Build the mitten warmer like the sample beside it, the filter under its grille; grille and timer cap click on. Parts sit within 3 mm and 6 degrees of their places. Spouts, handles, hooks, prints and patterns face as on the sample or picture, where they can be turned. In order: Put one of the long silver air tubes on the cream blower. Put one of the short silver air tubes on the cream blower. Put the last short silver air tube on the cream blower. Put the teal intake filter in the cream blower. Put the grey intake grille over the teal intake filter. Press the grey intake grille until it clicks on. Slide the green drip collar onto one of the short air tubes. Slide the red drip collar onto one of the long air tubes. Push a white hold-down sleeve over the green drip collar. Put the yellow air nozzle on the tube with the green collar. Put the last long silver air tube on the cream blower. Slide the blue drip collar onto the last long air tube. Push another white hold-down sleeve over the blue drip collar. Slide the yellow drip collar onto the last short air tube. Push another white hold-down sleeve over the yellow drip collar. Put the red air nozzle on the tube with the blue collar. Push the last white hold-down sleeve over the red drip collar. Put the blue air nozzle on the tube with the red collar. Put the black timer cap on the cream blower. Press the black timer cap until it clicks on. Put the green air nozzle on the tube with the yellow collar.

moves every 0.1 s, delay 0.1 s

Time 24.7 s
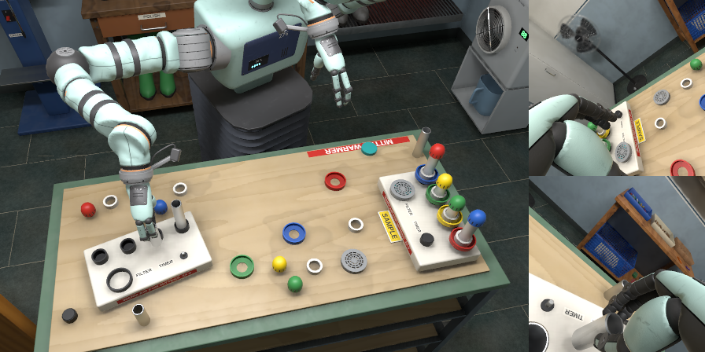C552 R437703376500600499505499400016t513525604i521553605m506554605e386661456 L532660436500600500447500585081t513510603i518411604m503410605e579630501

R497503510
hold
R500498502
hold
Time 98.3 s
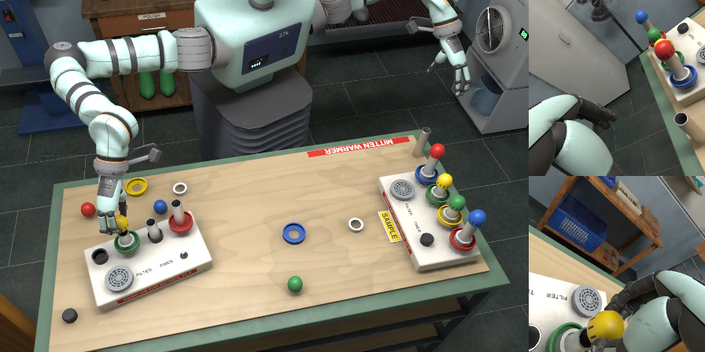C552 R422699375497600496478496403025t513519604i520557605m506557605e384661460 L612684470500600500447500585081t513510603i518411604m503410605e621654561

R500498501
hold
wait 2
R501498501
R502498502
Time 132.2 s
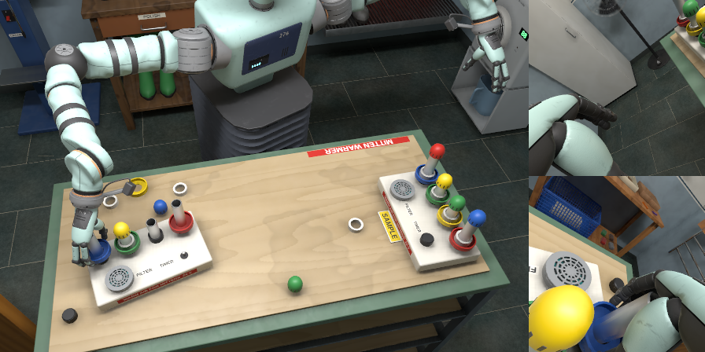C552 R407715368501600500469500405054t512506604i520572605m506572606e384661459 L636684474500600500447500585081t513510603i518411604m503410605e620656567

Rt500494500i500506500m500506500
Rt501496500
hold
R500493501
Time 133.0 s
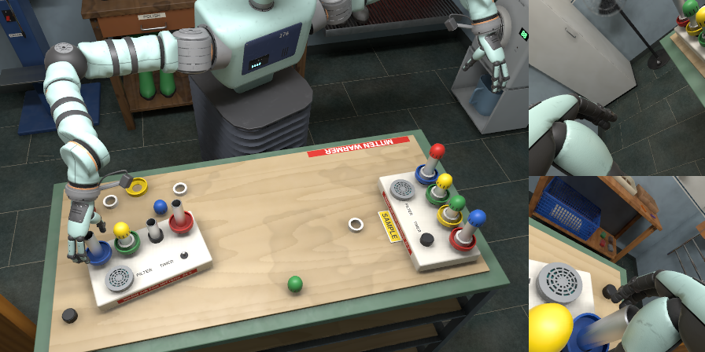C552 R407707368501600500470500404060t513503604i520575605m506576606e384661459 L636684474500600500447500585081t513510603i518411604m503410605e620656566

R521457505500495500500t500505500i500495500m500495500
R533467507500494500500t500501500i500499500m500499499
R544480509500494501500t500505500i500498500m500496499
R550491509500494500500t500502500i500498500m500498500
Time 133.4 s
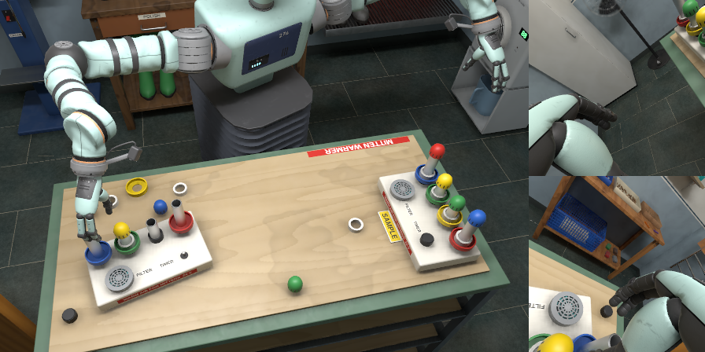C552 R419691370501600500478500402050t513508604i520571605m506570605e385659458 L636684474500600500447500585081t513510603i518411604m503410605e620656566

R553498510500493500500t500503500
R553503510500492500500t500508500i499495500m500496500
R551506510500492499500t500501500i500499500m500501500
R551508510500492499500m500501500
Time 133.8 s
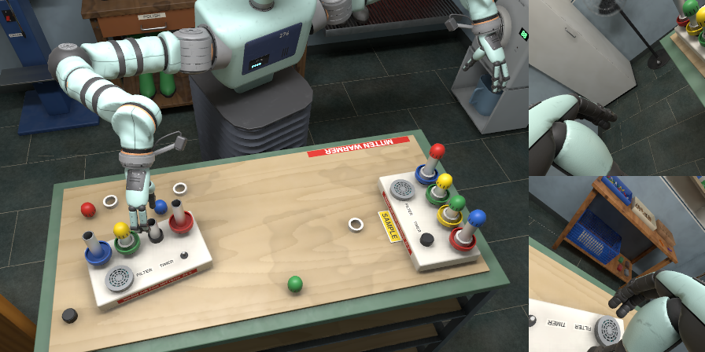C552 R442691374500600500489500401041t513513604i520567605m505566605e390656451 L636684474500600500447500585081t513510603i518411604m503410605e620656566

R552509510500492500500
R551510510500492500500
R551511510500491499500e526489479
R551511510500491499500e529488479
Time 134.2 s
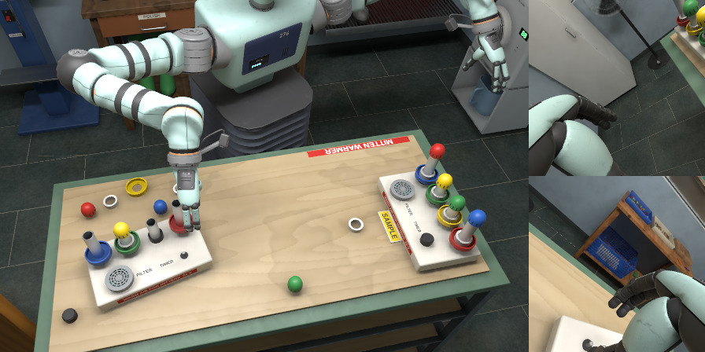C552 R465696378500600500501500400044t513511604i520568605m506568605e399653442 L636684474500600500447500585081t513510603i518411604m503410605e620656567

R550511510500492500500e530493478
R549513510500492500500e534496477
R550513510500492499500e536496479
R550513510500492499500
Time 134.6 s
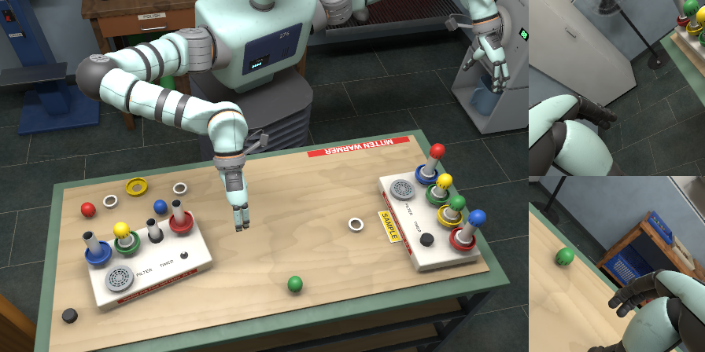C552 R488702382500600500514500401044t513511604i520568605m506568605e412649432 L636684474500600500447500585081t513510603i518411604m503410605e620656567

R550513510500491499500
R549513509500492499500
R549514509500492500500
R550514510499492500500
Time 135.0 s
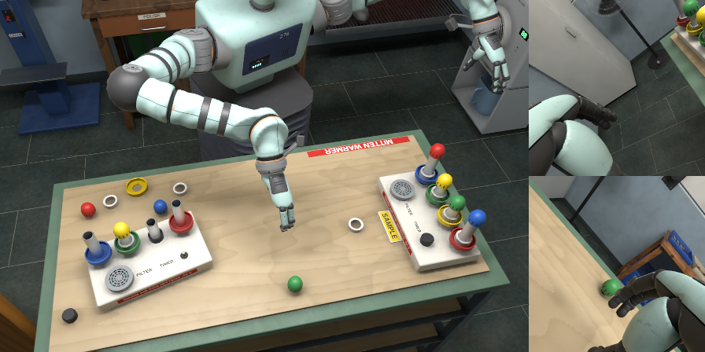C552 R511709386500600500527500404044t513511604i520568605m506568605e430649424 L636684474500600500447500585081t513510603i518411604m503410605e620656567

R549514510499493499500
R549515509500493499500e546509493
R549515508500493499500e547509497
R547515509499494499500e544513499
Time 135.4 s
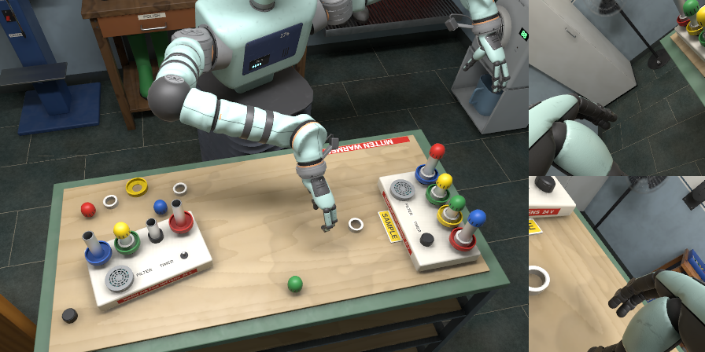C552 R534716390499600500537500407044t513511604i520568605m506568605e450652420 L636684474500600500447500584081t513510603i518411604m503410605e620656567

R545515508499494499500
R537513506500495499500
R523512504500497499500
R511507502499498499500
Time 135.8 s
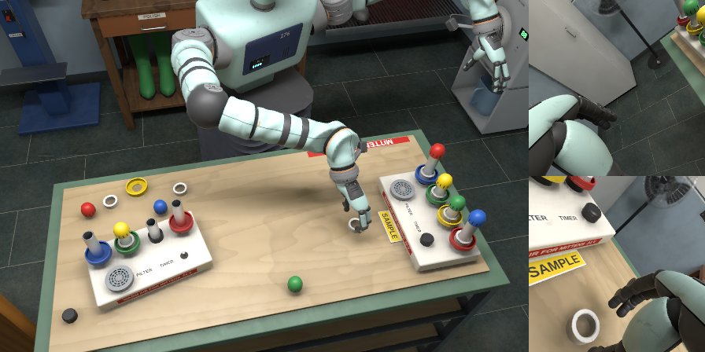C552 R553724394499600500545501410044t513511604i520568605m506568605e468658421 L637684474500600500447500585081t513510603i518411604m503410605e620656567

hold
R499499500
hold
hold
hold
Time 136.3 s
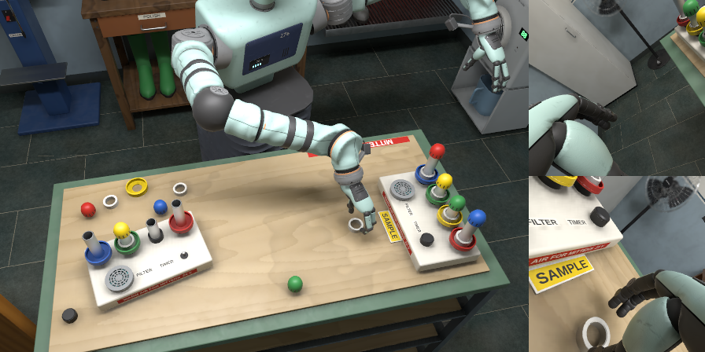C552 R555725394500600500546500411044t513511604i520568605m506568605e471660421 L636684474500600500447500585081t513510603i518411604m503410605e620656567

R498498500
R497498500
R497498500
hold
R498499500
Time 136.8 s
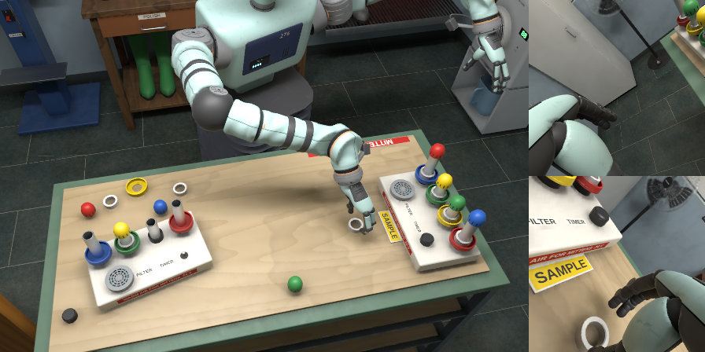C552 R554725394500600500546500411044t513511604i520568605m506568605e471660421 L637684474500600500447500585081t513510603i518411604m503410605e620656567

hold
hold
R498504502
R498509503t500503500i500497500m500497500
R499511502501500500500t500505500i500495500m500495500
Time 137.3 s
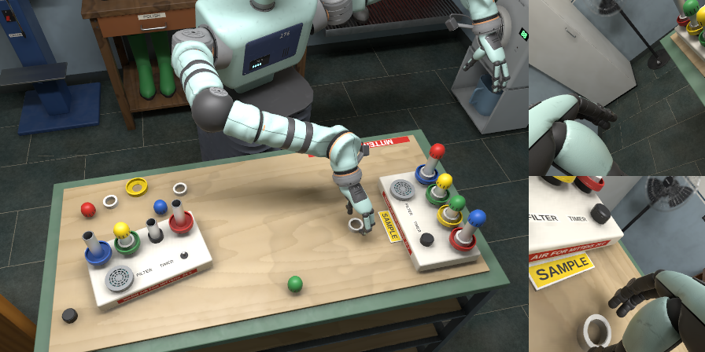C552 R554727394500600500546499411044t513511604i520568605m506568605e471660421 L637684474500600500447500585081t513510603i518411604m503410605e620656567

R499510501i500495500m500495500
R498505500t500504500i500495500m500495500
Rt500504500i500495500m500495500
Rt500504500i500495500m500495500
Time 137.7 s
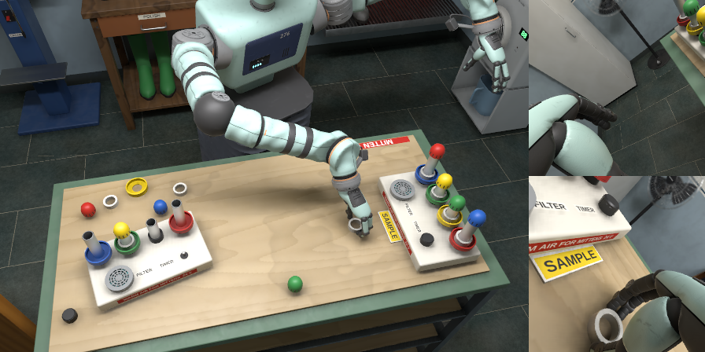C552 R554731394500600500546500411033t513516604i520562605m505562605e472663420 L637684474500600500447500585081t513510603i518411604m503410605e620656567

Rt500499500i500498500m500495500
Rt500505499i499498499m500498499
Rt501512498i499496499m500496498
R498498501t501518496i499494499m500495498
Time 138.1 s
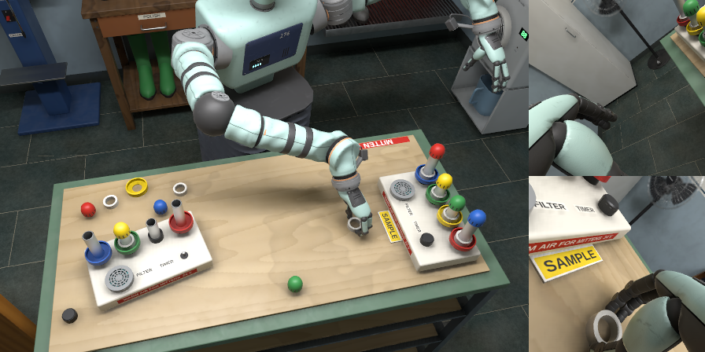C552 R554731394500600500546500411031t513516604i520560605m506559605e472663420 L637684474500600500447500585081t513510603i518411604m503410605e620656567

R494492500i499493499m500494498
R488486498t501516496i499491498m499492497
R475482497500502500500
R461480494500504500500
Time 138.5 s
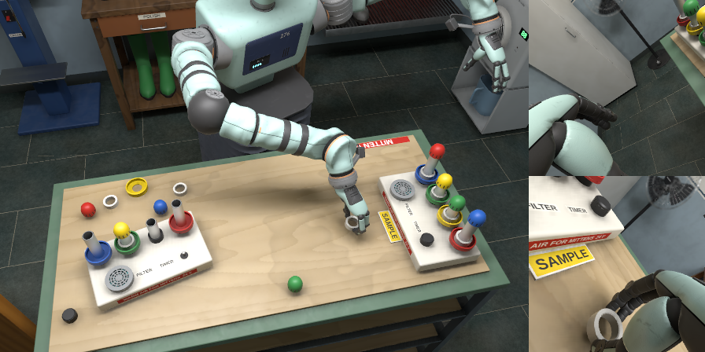C552 R550727394500600500545500411029t513518604i520560605m505559605e469661420 L637684474500600500447500585081t513510603i518411604m503410605e620656567

R453481493500505500500m500492498
R450482492500506501500e461485501
R450483491500507501500e461487504
R450482492500508500500e460490506
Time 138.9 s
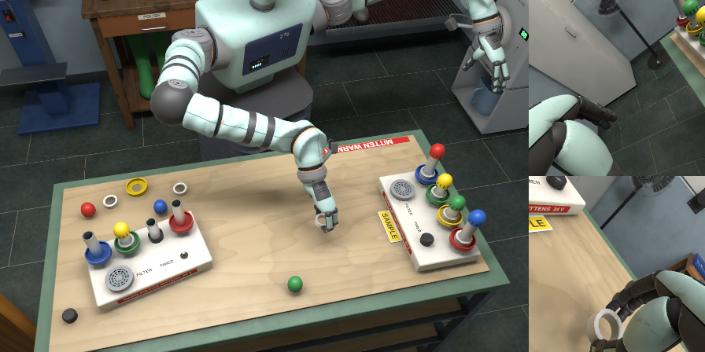C552 R530719390500600500538500407029t513518604i520560605m505559605e451654419 L636684474500600500447500585081t513510603i518411604m503410605e620656567

R449482492500508500500e461492508
R449483492501508501500
R449483492501509501500
R449484492500509501500
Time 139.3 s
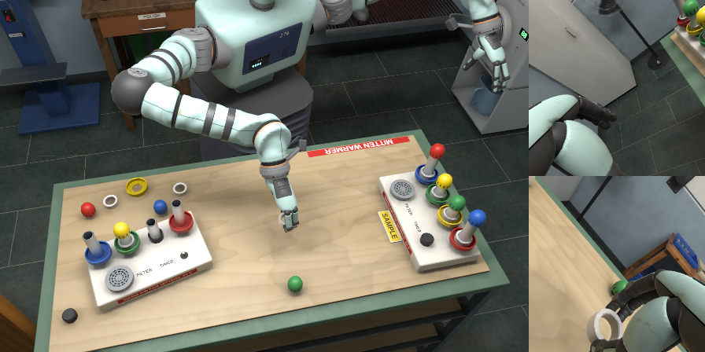C552 R508712386500600500526500403029t513518604i520560605m505559605e432650423 L636684474500600500447500585081t513510603i518411604m503410605e620656567

R450483491500509501500
R450483491500509500500
R449483492500509500500
R450483492500509501500
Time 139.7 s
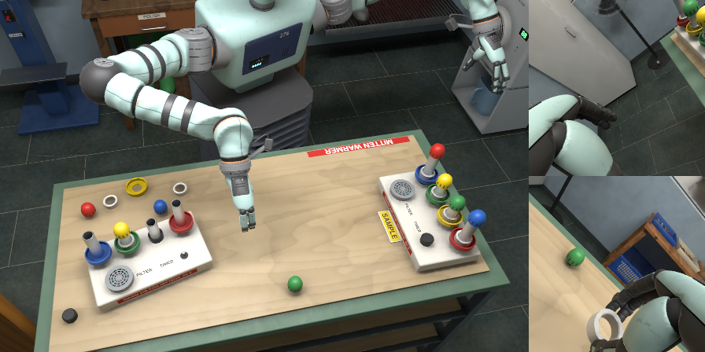C552 R486705382501600500513500401029t513518604i520560605m505559605e414650431 L636684474500600500447500585081t513510603i518411604m503410605e620656567

R450484492500509501500
R450484492500509501500
R450484492500509501500
R450485492500509500500
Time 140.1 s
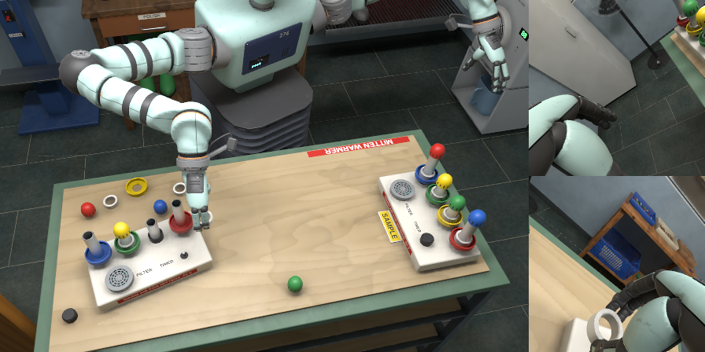C552 R464698378500600500499500400029t513518604i520560605m505559605e401652440 L636684474500600500447500585081t513510603i518411604m503410605e620656567

R450486492500509500500
R450487492500508501500t500516496
R449487492500508501500
R450489492500508500500e488508514
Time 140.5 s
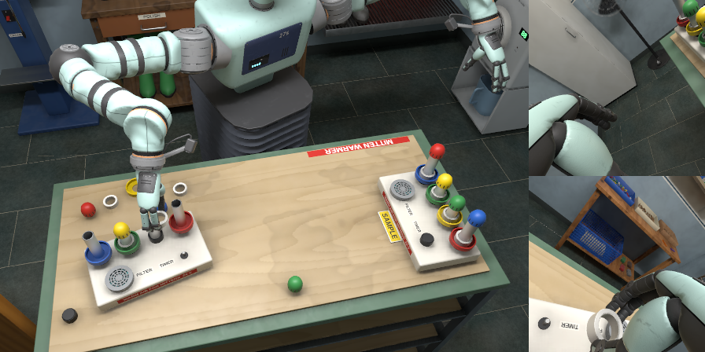C552 R441693374500600500486500401029t513518604i520560605m505559605e392655449 L636684474500600500447500585081t513510603i518411604m503410605e620656567

R449491492499508501500e490509512
R449493492499507501500
R451497493500507500500
R456502494500506501500
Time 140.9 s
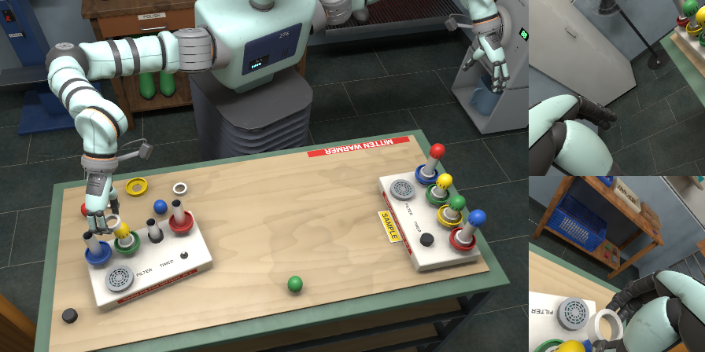C552 R418690370500600500475500403029t512518604i520560605m505559605e386659456 L636684474500600500447500585081t513510603i518411604m503410605e620656566

R469506495499504501500
R483508498
R493505500500501500500
hold
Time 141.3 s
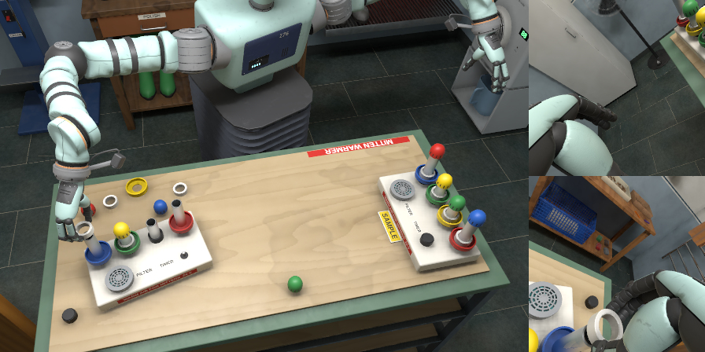C552 R406693368500600500470500405029t512518604i520560605m505559605e385660459 L636684474500600500447500585081t513510603i518411604m503410605e620656566

hold
hold
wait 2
R502498502
hold
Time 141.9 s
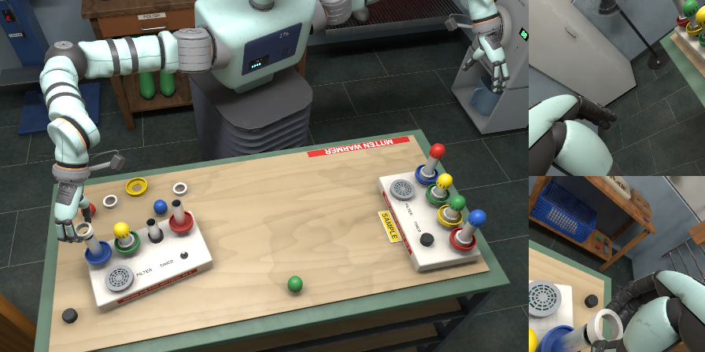C552 R406693368500600500469500405029t512518604i520560605m505559605e385660459 L636684474500600500447500585081t513510603i518411604m503410605e620656566

hold
hold
R500504502t502520495i499489498m500490497
R500509502t502521494m500490496
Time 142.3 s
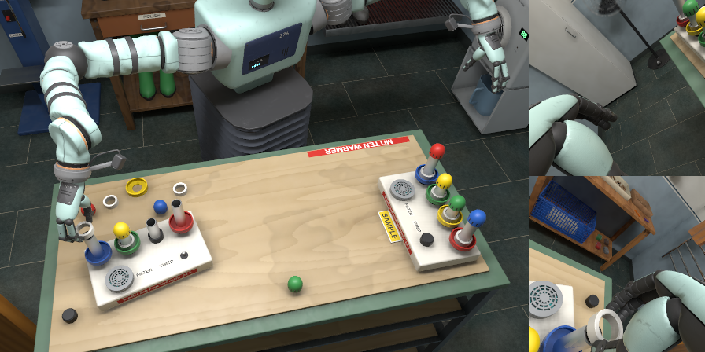C552 R407693368500600500470500405029t512518604i520560605m505559605e385660459 L636684474500600500447500585081t513510603i518411604m503410605e620656566

R500510502
R500510501499500500500i499489497m500490496
R500516501e500504498
R500525502
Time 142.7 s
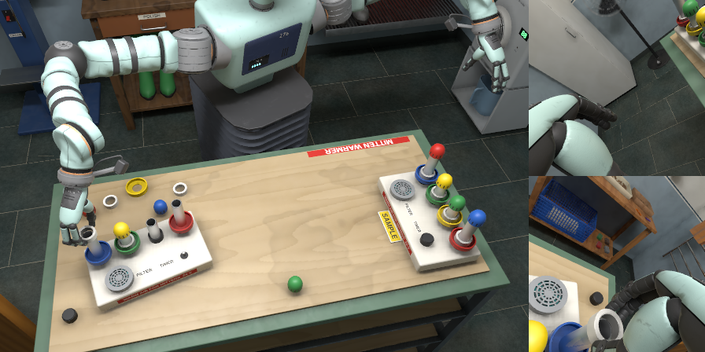C552 R407698368500600499470499405028t512518604i520559605m505559605e384660459 L636684474500600500447500585081t513510603i518411604m503410605e620656566

R499531501
R499532500
R499525501
R499517501t502516496i499492498m499492498
